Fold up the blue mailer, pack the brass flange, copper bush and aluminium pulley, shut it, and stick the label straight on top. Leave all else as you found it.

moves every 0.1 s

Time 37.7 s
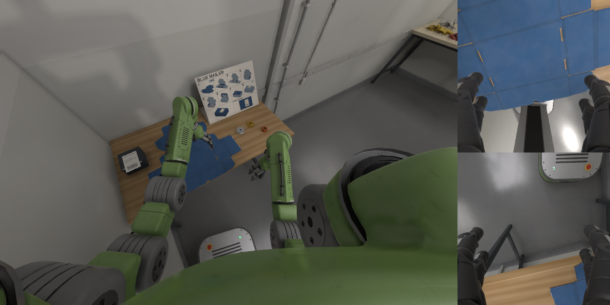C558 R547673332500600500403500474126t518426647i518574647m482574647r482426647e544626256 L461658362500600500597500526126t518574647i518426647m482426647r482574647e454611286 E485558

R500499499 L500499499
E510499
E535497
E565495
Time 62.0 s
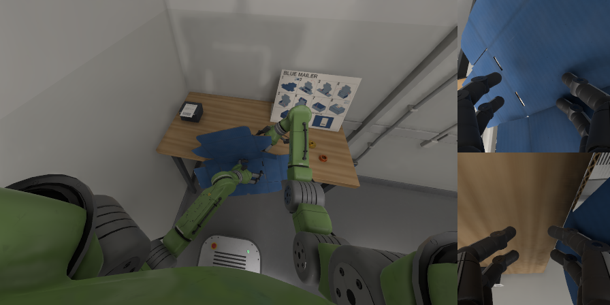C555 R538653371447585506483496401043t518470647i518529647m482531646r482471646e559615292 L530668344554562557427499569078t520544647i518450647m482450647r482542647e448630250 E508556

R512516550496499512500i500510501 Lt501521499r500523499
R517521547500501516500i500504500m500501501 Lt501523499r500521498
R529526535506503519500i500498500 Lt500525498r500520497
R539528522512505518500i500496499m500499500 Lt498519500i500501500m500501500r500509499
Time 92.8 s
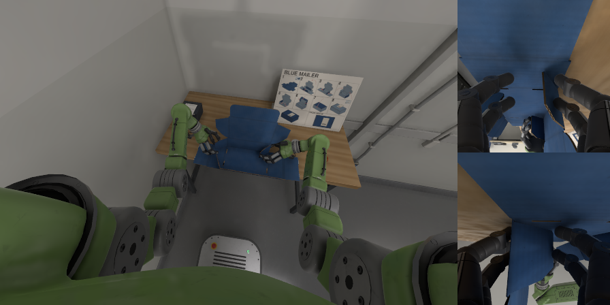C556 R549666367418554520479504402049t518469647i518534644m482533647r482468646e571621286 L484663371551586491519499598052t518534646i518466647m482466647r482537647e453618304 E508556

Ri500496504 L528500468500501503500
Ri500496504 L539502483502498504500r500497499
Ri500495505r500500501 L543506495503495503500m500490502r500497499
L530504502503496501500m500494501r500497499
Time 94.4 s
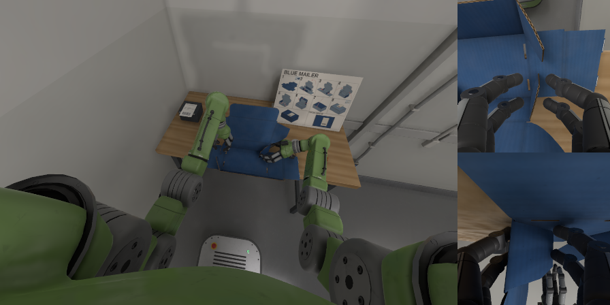C556 R550666368418554520479504402049t518468647i518533647m482531647r482467647e571621286 L493647364501600500403501523026t518522645i518479645m482480645r482520645e467605295 E508556

Ri500492501 Lm500497501
Rr500503499 Lt500502501
L500502503499500500500
Rr500503500
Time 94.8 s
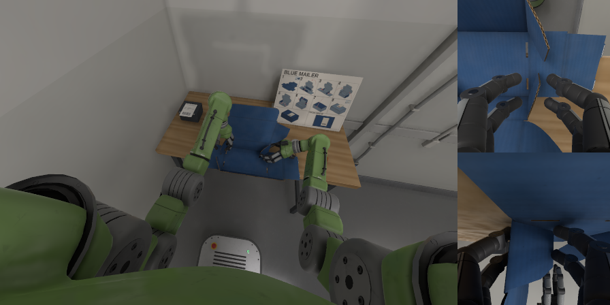C556 R550666367418554520479504402049t518468647i518533647m482532646r482467646e571621286 L493647365500600500402500520031t518524647i518476647m482476647r482523646e468604296 E508556

Ri500491501m500500501 Lr500501500
Rr500504500 L500503501t500501500i500499500m500499500r500502500
L496508496500499500500
L493514491500498500500t500501500i500499500m500499500
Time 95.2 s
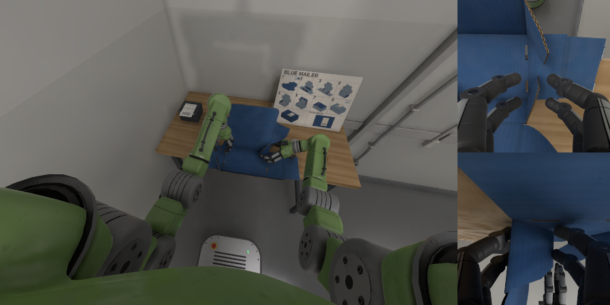C556 R549666367418553520479504402050t518468647i518534646m482532647r482468647e571621286 L492649363500600500402500519033t518524647i518476647m482476647r482525646e467605294 E508556

Ri500490501 L495520493
L498524499
Ri500490501 L500529503499500500500
L501530504
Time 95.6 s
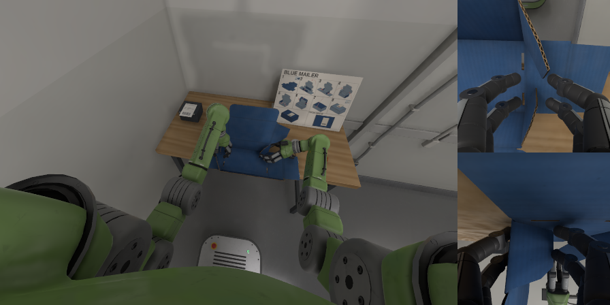C556 R549666367418553520478504402049t518468647i518533646m482532647r482468647e571621286 L491659361500600500402500518033t518525647i518475647m482475647r482525646e466611291 E508556

L505520503
Ri500489501m500499500 L508508501
L509502501
L509502501t500497500i500503500m500503500r500498500
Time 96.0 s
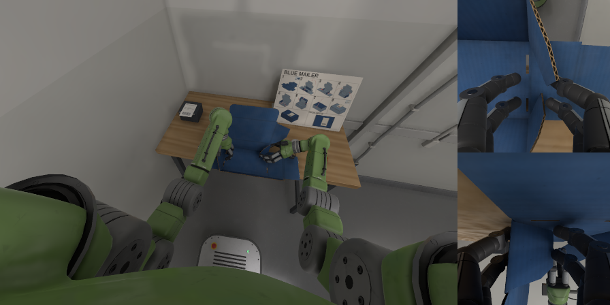C556 R549666367418553520478504402049t518468647i518533646m482532647r482468647e571621286 L494662360500600500402500518034t518525647i518475647m482475647r482525646e467613291 E508556

L507502503t500495500i500505500m500505500r500495500
Ri500488501 L505502505m500504500
L504501506t500494498i500509497m500509497r500491497
L504502506t500483494i500524490m500524490r500476491
